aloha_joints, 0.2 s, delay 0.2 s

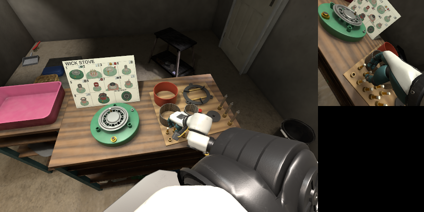R joints -39 41 124 7 -44 38, 295 -349 112, 7 0 -100, 100 -7 7, 22, tips 16 28 124, 24 65 125, 7 65 126, -10 40 66, -21 40 59. Torso joints 459. Base. Head -39 52. Camera 47 -53 775, 49 -38 -78, -62 -78 0
[-0.680, 0.711, 2.168, 0.118, -0.763, 0.665, 0.23, 0.016, 0.028, 0.124, 0.024, 0.065, 0.125, 0.007, 0.065, 0.126, -0.010, 0.040, 0.066, -0.021, 0.040, 0.059, 0.459, 0.000, 0.000, 0.000, -0.674, 0.901]

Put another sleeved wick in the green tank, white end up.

[-0.759, 0.706, 2.097, 0.067, -0.648, 0.699, 0.24, 0.015, 0.027, 0.125, 0.024, 0.065, 0.125, 0.007, 0.065, 0.125, -0.010, 0.040, 0.066, -0.021, 0.040, 0.059, 0.459, 0.000, 0.000, 0.000, -0.673, 0.901]
